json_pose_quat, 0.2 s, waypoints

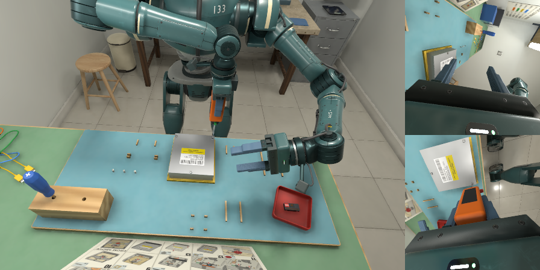R 341 73 222, 1 -1 -100, -100 -2 -1, 42. L 532 126 218, 1 -94 -34, -1 -34 94, 70. Base. Camera 827 26 662, -64 1 -77, -4 100 4
{"right": {"position": [0.341, 0.073, 0.222], "rotation": [0.001, 0.713, -0.701, 0.004], "gripper": 0.042}, "left": {"position": [0.532, 0.126, 0.218], "rotation": [0.575, 0.818, -0.002, 0.005], "gripper": 0.070}, "base": [0.000, 0.000, 0.000]}

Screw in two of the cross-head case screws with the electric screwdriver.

{"right": {"position": [0.340, 0.073, 0.215], "rotation": [-0.002, 0.705, -0.709, 0.003], "gripper": 0.032}, "left": {"position": [0.533, 0.126, 0.217]}}
